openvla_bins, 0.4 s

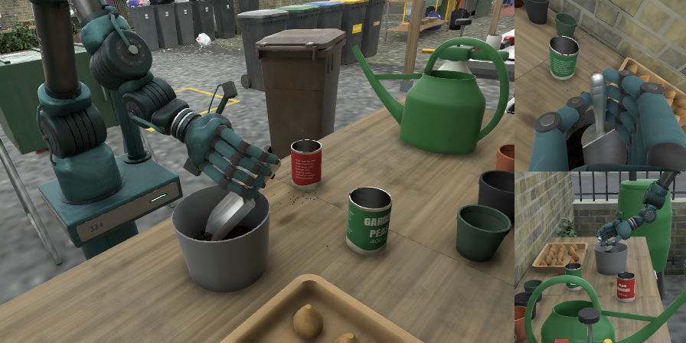R 7 3 577, 82 53 -20, -32 13 -94, 14, tips 0 -19 144, 35 11 147, 12 14 146, -12 13 147, -35 11 147. Camera 1278, -7 -87 -48

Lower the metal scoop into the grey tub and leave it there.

134 144 137 125 123 139 0 128 128 128 128 128 128 128 128 128 128 128 128 128 128 128
